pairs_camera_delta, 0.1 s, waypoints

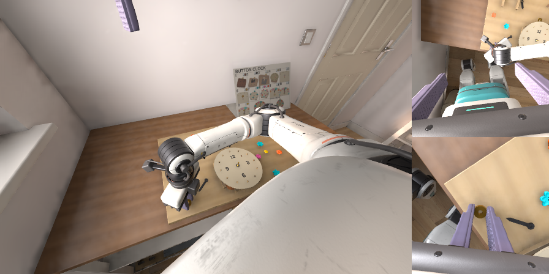R -63 224 473, 0 71 70, 36 -65 67, 22. L -139 -99 116, 0 72 70, 80 -42 43, 128. Base. Camera 541, 0 -72 -70

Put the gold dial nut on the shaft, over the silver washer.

R: position x=+32 y=-38 z=-3 rotation rx=-0.4 ry=-19.4 rz=-18.6 grip=-8 | L: position x=+0 y=+0 z=+0 | base forward=+0 left=+0 turn_left=+0.0
